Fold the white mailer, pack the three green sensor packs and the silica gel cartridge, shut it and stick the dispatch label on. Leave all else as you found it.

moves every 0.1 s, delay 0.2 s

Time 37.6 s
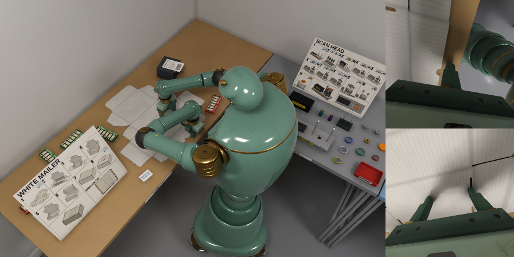C554 R460862535505600496561500579086e528800547 L496861499502600500576498435000e445791448

hold
hold
L496501503
L493501505
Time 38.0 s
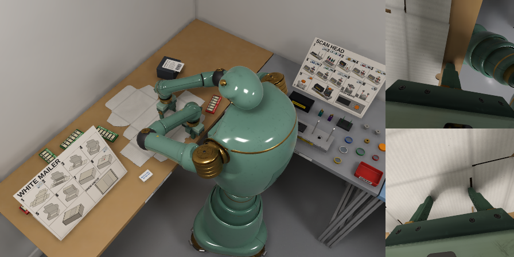C554 R460862535505600496561500579086e529800547 L496862499502600501576499435000e445792448

L490501507
L491500506
L494497505502500503500
L493493505506500508500
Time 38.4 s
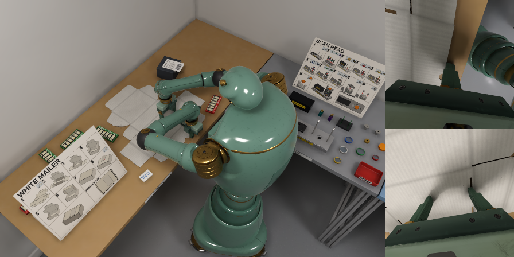C554 R460862535505600497561500579086e529800547 L494862501502600500576498435000e445791448

R502509500 L493490506509500512500
L492489506512500515500
L492489507513500516500e502492507
L490488508513500516500e503492508
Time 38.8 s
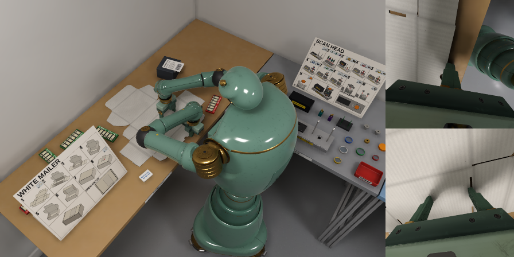C554 R460862535505600497561500579086e528800547 L493859502489599511575515436000e445788449

L488488510511500515500e503492508
L487488511510500513500
L489492509507500509500
hold
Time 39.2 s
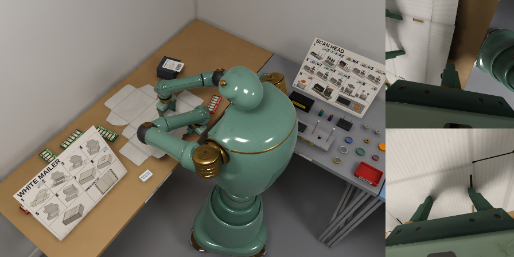C554 R460862535504600497562500579086e528800547 L491854504471592526570538440000e446785452

hold
hold
L492496506502500503500
L489492508503500504500
L487490510504500505500
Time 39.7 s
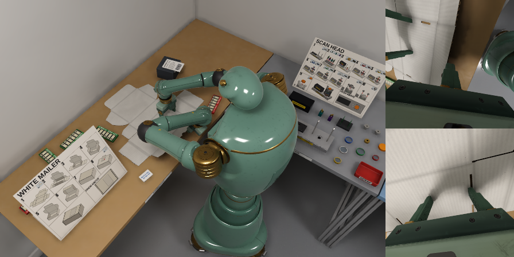C554 R460862535504600497562500579086e529800547 L490853504469591528569542441000e446784453

L485490511504500505500
L485491512503500504500
L485494512502500503500
L489498508
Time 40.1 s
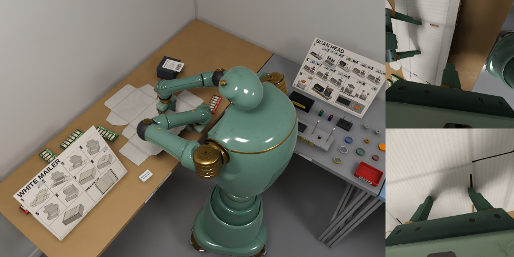C554 R460862535504600497562500579086e529800547 L487848507464588532566548443000e445781453

hold
hold
hold
L499503501
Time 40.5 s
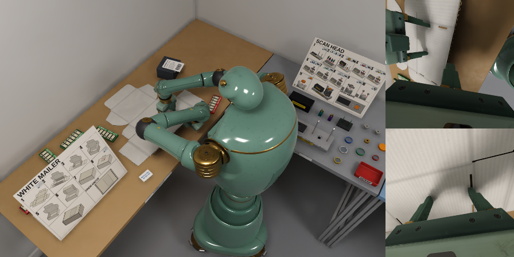C554 R460862535504600497562500579086e529800547 L485846509462587533566550444000e445780453

L503502496499500499500
L505502483498500497500
R503508500499500499500 L504502470497500496500
R501502501503500503500 L498507460497500496500
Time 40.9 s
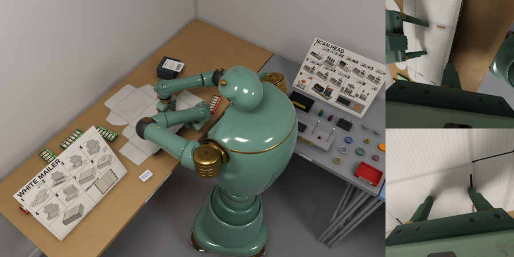C554 R460862535505600497562500579086e528800547 L486847506464588532566548443000e444780452

R499496502506501508500 L491513458497500496500
R495495504508501511500 L487517457497500496500
R494497504509500512500 L486518459497500497500
R496502502508500510500 L486522466497500497500
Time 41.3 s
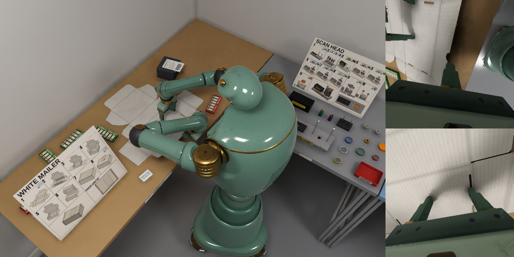C554 R459861536495600504562500578086e532801550 L483851489469591529569542441000e437782440

R499506501505500507500 L488523477
R500508500 L491516489499500499500
R501508500501500501500 L495507498
hold
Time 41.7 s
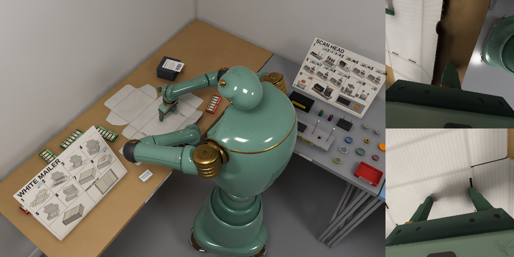C554 R457861537484598513562500578086e535803551 L478860479472592526570538440000e434786428

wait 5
L499500501
hold
hold
L499500500
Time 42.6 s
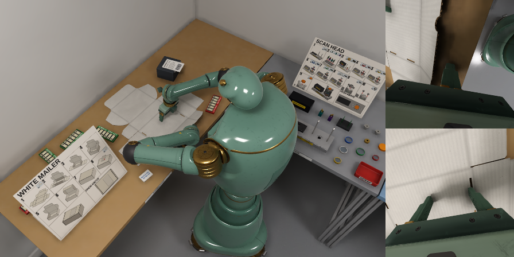C554 R457861537484598513562500578086e535803551 L477860479472592526570538440000e434786428

hold
L496499502
L491498507501500501500
L487497510501500502500
L487496510501500502500
L489494508501500502500
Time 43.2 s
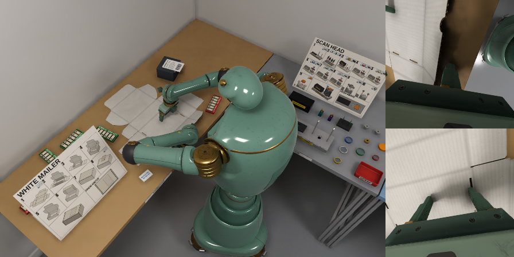C554 R457861537484598513562500578086e535803551 L474859482471592527569540440000e433785427

L492490506502500502500
L492487506
L492487506
L490488507500500501500
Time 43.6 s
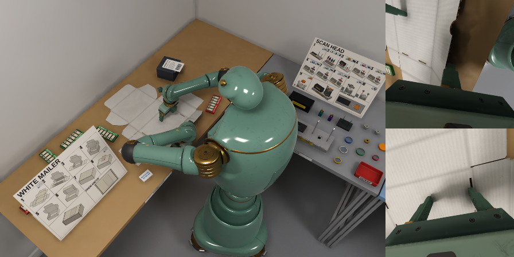C554 R457861537483598514562500578086e535803551 L471855484468590529569543441000e432782427

L489488509501500502500
L487489510501500501500
L485491512499500498500
L482492514497500496500
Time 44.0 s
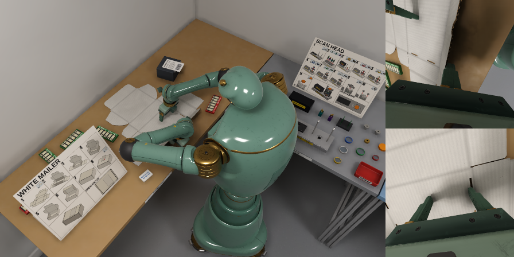C554 R457861537484598514562500578086e535803551 L467851487467590529568544441000e431779426

L480491515495500495500
R501508500 L479492516495500494500
L479496518496500494500
L479503518496500494500
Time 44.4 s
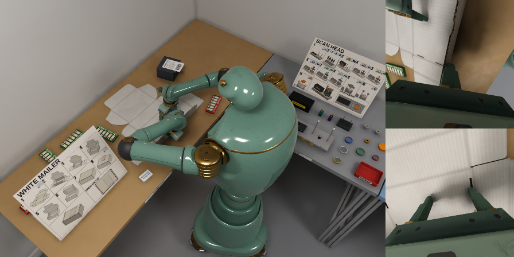C554 R457861537483598514563500578086e535803551 L460848493474594523571535438000e431774425

L480509517496500495500
L482513515497500495500
L485515512497500496500
L489514509498500498500
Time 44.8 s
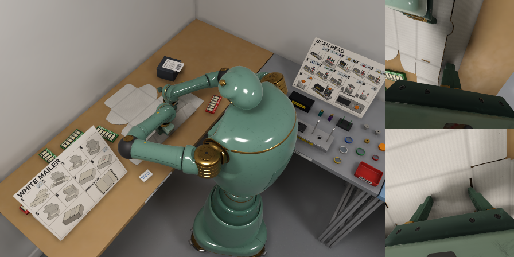C554 R457861537483598514563500578086e535803551 L452851499482597516573525436000e431776427

L493513506
L495513504
hold
hold
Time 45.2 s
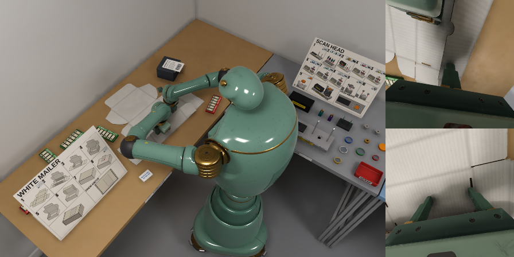C554 R457861537483598514563500578086e535803551 L450853502483598515573522436000e432778429

hold
L498508501
hold
hold
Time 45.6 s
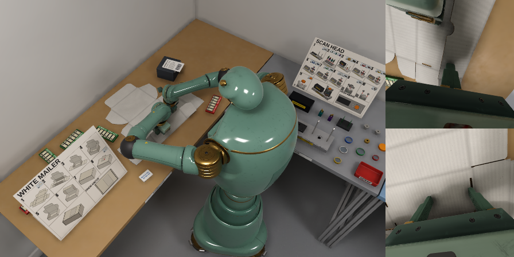C554 R457861537483598514563500578086e535803551 L449854502483597515573523436000e432778429

hold
L499508501
hold
L499508501
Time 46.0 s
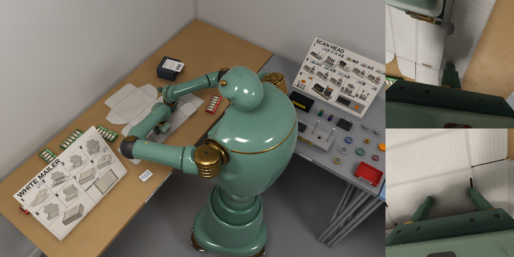C554 R457861537483598514563500578086e535803551 L449854502483597515573523436000e432778429

hold
hold
hold
hold
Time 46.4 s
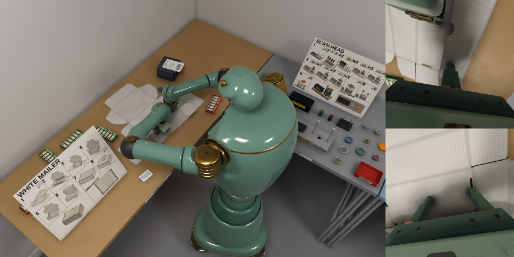C554 R457861537483598514563500578086e535803551 L449855502483597515573523436000e432779429

hold
L500507500
L500508500
L500508500
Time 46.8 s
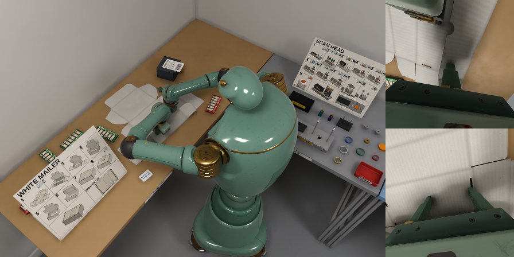C554 R457861537483598514563500578086e535803551 L449855502483597515573523436000e432779429

hold
hold
L501507499
hold
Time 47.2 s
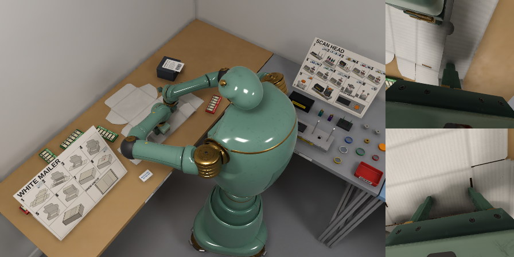C554 R457861537483598514563500578086e535803551 L449855502483597515573523436000e432779429

hold
L501506499
hold
hold
